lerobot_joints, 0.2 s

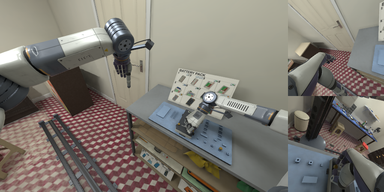R joints 75 78 -89 94 123 -81 -100, 413 -387 41, 0 0 -100, -34 94 0, 7, tips 18 31 107, 18 63 108, 6 43 74, -10 40 66, -21 39 59. L joints 112 11 -84 82 -105 91 -110, 589 -40 341, 0 0 -100, -100 0 0, 96, tips 15 12 123, 21 -106 124, 4 -106 125, -13 -107 122, -28 -104 102. Torso joints 682. Base. Camera 135 -20 560, 79 -18 -58, -23 -97 0
{"right_j1.pos": 75.3, "right_j2.pos": 77.6, "right_j3.pos": -88.9, "right_j4.pos": 94.3, "right_j5.pos": 123.2, "right_j6.pos": -81.4, "right_j7.pos": -100.0, "right_grip.pos": 8, "right_thumb_x.pos": 17.7, "right_thumb_y.pos": 30.7, "right_thumb_z.pos": 106.7, "right_index_x.pos": 17.7, "right_index_y.pos": 63.1, "right_index_z.pos": 107.8, "right_middle_x.pos": 6.2, "right_middle_y.pos": 43.0, "right_middle_z.pos": 73.7, "right_ring_x.pos": -9.7, "right_ring_y.pos": 40.5, "right_ring_z.pos": 66.1, "right_little_x.pos": -21.0, "right_little_y.pos": 39.0, "right_little_z.pos": 59.5, "left_j1.pos": 111.6, "left_j2.pos": 10.9, "left_j3.pos": -83.8, "left_j4.pos": 81.9, "left_j5.pos": -105.4, "left_j6.pos": 91.0, "left_j7.pos": -110.0, "left_grip.pos": 100, "left_thumb_x.pos": 15.0, "left_thumb_y.pos": 12.0, "left_thumb_z.pos": 123.1, "left_index_x.pos": 21.1, "left_index_y.pos": -105.7, "left_index_z.pos": 124.2, "left_middle_x.pos": 4.0, "left_middle_y.pos": -106.2, "left_middle_z.pos": 125.3, "left_ring_x.pos": -12.6, "left_ring_y.pos": -106.9, "left_ring_z.pos": 121.5, "left_little_x.pos": -28.2, "left_little_y.pos": -104.4, "left_little_z.pos": 102.2, "t1.pos": 682.3, "forward.pos": 0.0, "left.pos": 0.0, "turn_left.pos": 0.0}

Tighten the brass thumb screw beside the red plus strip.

{"right_j1.pos": 75.3, "right_j2.pos": 77.6, "right_j3.pos": -89.0, "right_j4.pos": 94.4, "right_j5.pos": 123.1, "right_j6.pos": -81.3, "right_j7.pos": -99.8, "right_grip.pos": 6, "right_thumb_x.pos": 17.7, "right_thumb_y.pos": 33.2, "right_thumb_z.pos": 106.7, "right_index_x.pos": 18.0, "right_index_y.pos": 60.4, "right_index_z.pos": 107.7, "right_middle_x.pos": 6.1, "right_middle_y.pos": 43.2, "right_middle_z.pos": 74.0, "right_ring_x.pos": -9.8, "right_ring_y.pos": 40.9, "right_ring_z.pos": 65.8, "right_little_x.pos": -21.2, "right_little_y.pos": 39.5, "right_little_z.pos": 59.1, "left_j1.pos": 111.6, "left_j2.pos": 10.9, "left_j3.pos": -83.7, "left_j4.pos": 81.9, "left_j5.pos": -105.4, "left_j6.pos": 91.1, "left_j7.pos": -109.9, "left_grip.pos": 100, "left_thumb_x.pos": 15.0, "left_thumb_y.pos": 12.0, "left_thumb_z.pos": 123.1, "left_index_x.pos": 21.1, "left_index_y.pos": -105.7, "left_index_z.pos": 124.2, "left_middle_x.pos": 4.0, "left_middle_y.pos": -106.2, "left_middle_z.pos": 125.3, "left_ring_x.pos": -12.6, "left_ring_y.pos": -106.9, "left_ring_z.pos": 121.5, "left_little_x.pos": -28.2, "left_little_y.pos": -104.4, "left_little_z.pos": 102.2, "t1.pos": 682.3, "forward.pos": 0.0, "left.pos": 0.0, "turn_left.pos": 0.0}
